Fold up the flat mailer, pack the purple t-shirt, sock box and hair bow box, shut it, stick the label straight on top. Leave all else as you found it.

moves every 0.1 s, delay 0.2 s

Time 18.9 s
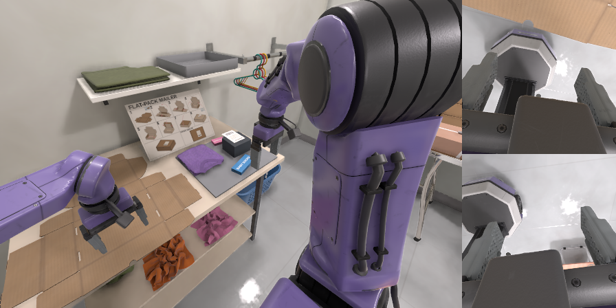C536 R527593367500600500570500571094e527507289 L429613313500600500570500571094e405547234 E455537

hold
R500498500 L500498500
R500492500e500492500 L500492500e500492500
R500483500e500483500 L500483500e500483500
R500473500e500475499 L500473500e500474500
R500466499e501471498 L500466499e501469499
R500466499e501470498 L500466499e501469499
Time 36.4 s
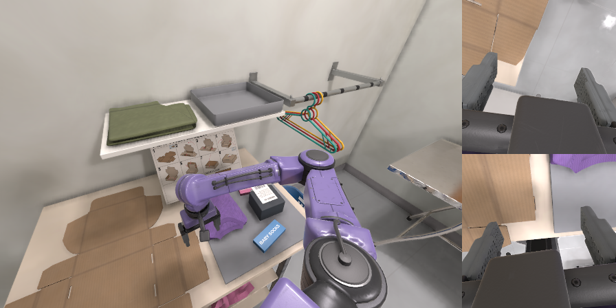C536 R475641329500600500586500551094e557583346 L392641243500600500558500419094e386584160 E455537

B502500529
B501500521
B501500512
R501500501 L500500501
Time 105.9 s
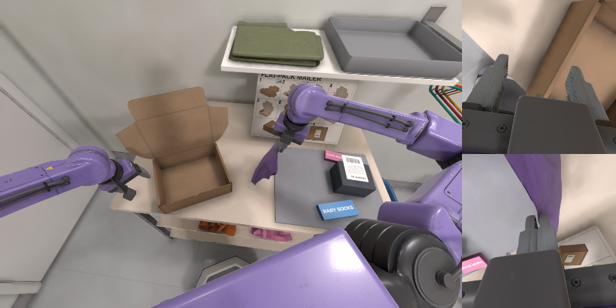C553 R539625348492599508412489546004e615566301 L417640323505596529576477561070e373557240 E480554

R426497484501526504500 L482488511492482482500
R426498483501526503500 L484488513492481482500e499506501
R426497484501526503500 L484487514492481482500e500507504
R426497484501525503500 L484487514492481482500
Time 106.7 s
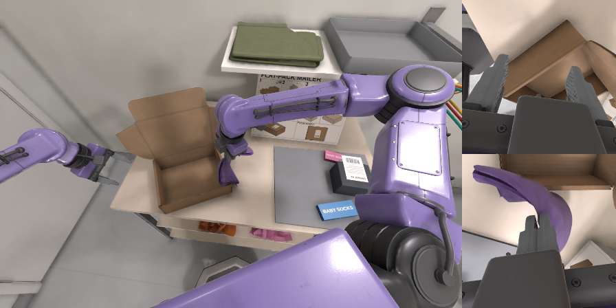C553 R494623338494599515448484584004e580551324 L405633329534592521535467588070e372560238 E480554

R443523490500508502500e438506507 L486485516492481482500
R456534493e450515506 L485485516492481483500
R470544495e463523506 L485486516492481483500
R483550498e476528506 L485485517492481483500
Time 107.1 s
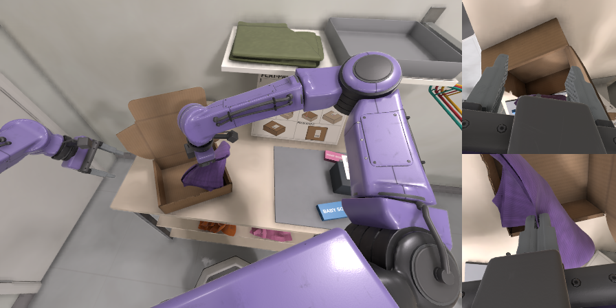C553 R474626334494599516464483592004e558549328 L401629334547586521512471595070e373562241 E480554

R493554499e485531506 L485485517492481482500
R498554499499500500500e489531505 L485485517492481482500
R500552497e488529503 L485486516492482483500
R500549494497500499500e489527502 L489490512494487487500
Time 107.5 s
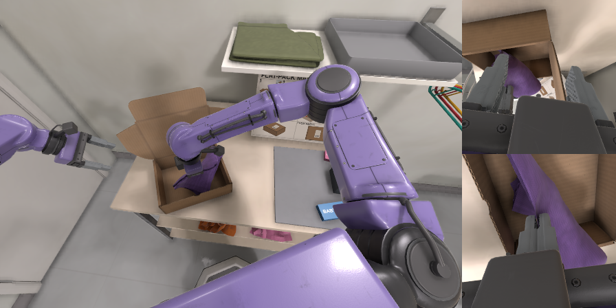C553 R467641332494599516465483592004e548556330 L396624339557578524488479597070e374563244 E480554

R500546492496500499500e488528501
R500544491495500498500e488527500
R500541490495500498500e489527500
R500531492496500499500
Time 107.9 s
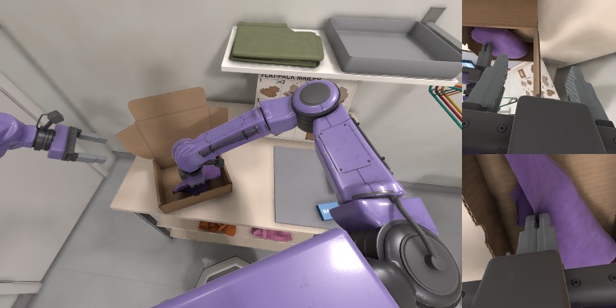C553 R466656331495599513465486593004e544565330 L392621343565571529470489595070e375565247 E480554

hold
hold
hold
hold
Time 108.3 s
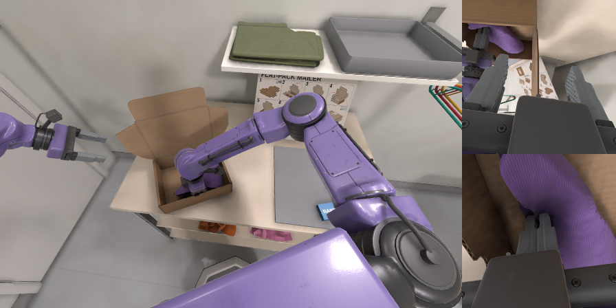C553 R466666329497600509465491593004e542572330 L392620343565570529469490595070e375565247 E480554

hold
hold
hold
hold
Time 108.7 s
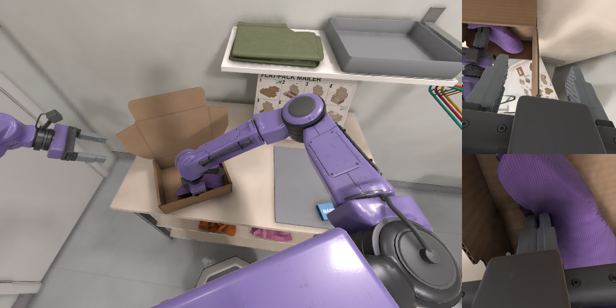C553 R466667329496600509465491593004e542572330 L392620343565570529469490595070e375565247 E480554

R500497501500486498500
R499493502501472496500
R498489503502459495500e500499501
R498487503502454494500e501500500
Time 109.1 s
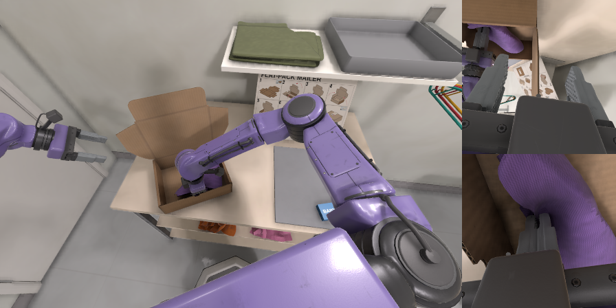C553 R466667329497600509463491592004e542572330 L392620343565570529469490595070e375565247 E480554

R498487502502452494500e502500501
R498487502502452494500e502501500
R498487503502452494500e502499501
R498487503502452494500e502500500
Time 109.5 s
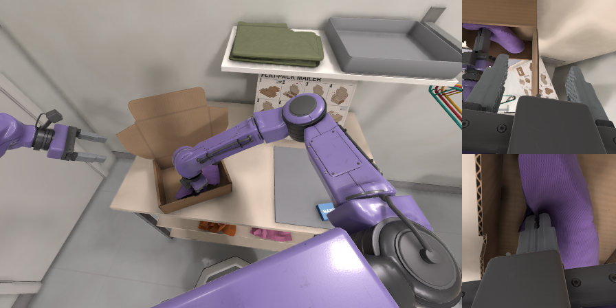C553 R466663329498600509426493567003e542572330 L392620343565570529469490595070e375565247 E480554

R498487503502451494500e501500500
R498487503502451494500e503499501
R498487502502451494500e503500500
R498487502502452495500e502500501
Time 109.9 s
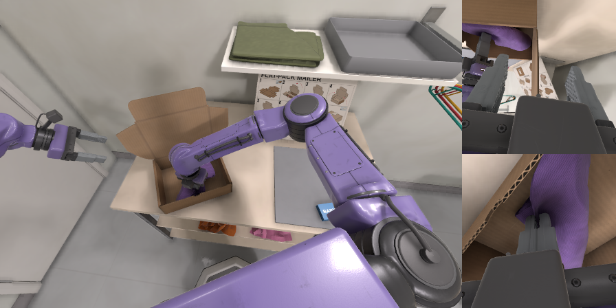C553 R465659330500599511403497523003e542572330 L392621343565570529469490595070e375565247 E480554

R498487502503452495500e503500501
R498487503503452494500e503500501
R497487503503451494500e503502500
R497487503502451494500e504501501
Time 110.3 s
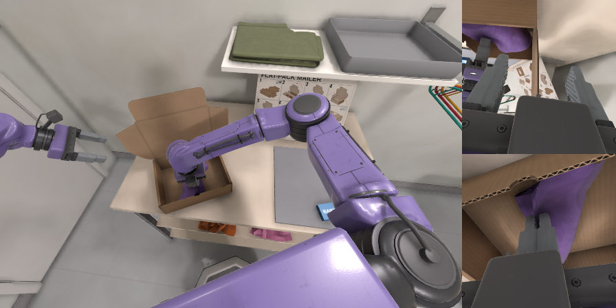C553 R464655331499599513404503473003e543572330 L392621343565570529469490595070e375565247 E480554

R498487502502451494500e505502500
R498487502502452494500e505501501
R498487502502452494500e505501501
R497487503502452494500e503502500
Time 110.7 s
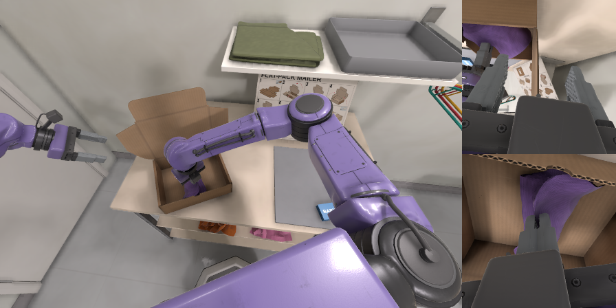C553 R464651332498599516430510429004e544572331 L392621343565570529469490595070e375565247 E480554

R497486503502451494500e505501501
R497485504502451494500e505502501 Le500500500
R496481507503451494500e505499501
R494475511504454494500e503497501
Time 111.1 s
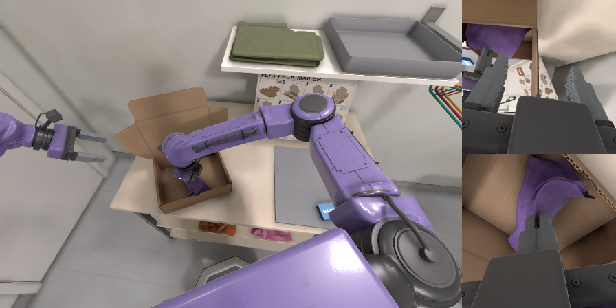C553 R463647333496599516474515405004e546572331 L392620343565570529469490595070e375565247 E480554

R491465518505463496500e501492500
R488457525506475498500e498485499
R486450531507486500500e495482499
R485450532507494501500
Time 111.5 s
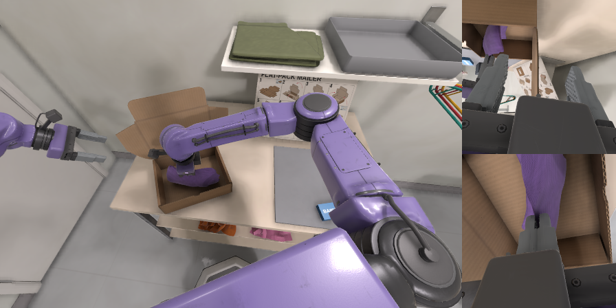C553 R461640335494598518522519404003e547572331 L392620343565570529469490595070e375565247 E480554

R489461525
hold
hold
hold
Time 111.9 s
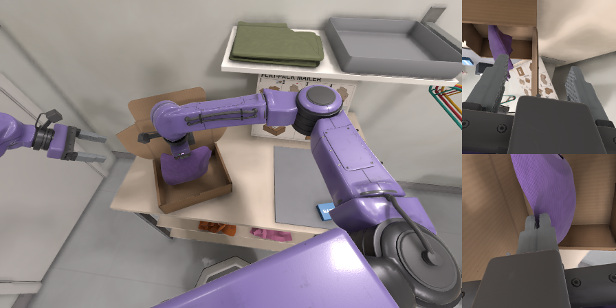C553 R457626344491597523533525409003e545566331 L392621343565570529469490595070e375565247 E480554

hold
hold
hold
hold
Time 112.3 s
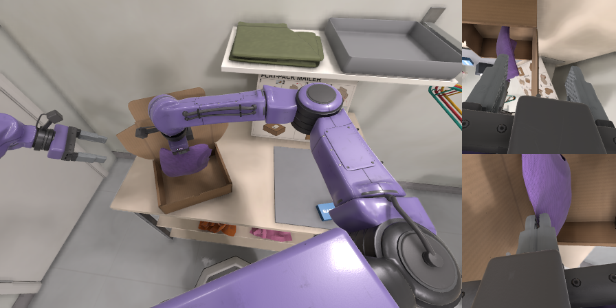C553 R456624346491597524533526409003e545565330 L392621343565570529469490595070e375565247 E480554

hold
hold
hold
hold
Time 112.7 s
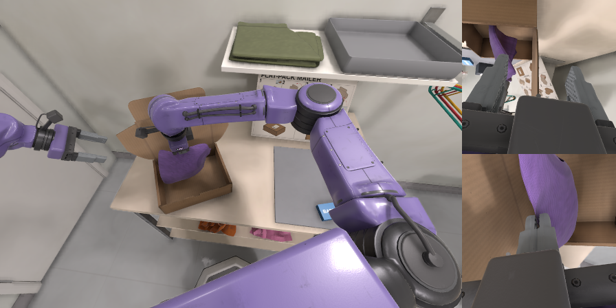C553 R456624346491597524533526409003e545565330 L392621343565570529469490595070e375565247 E480554

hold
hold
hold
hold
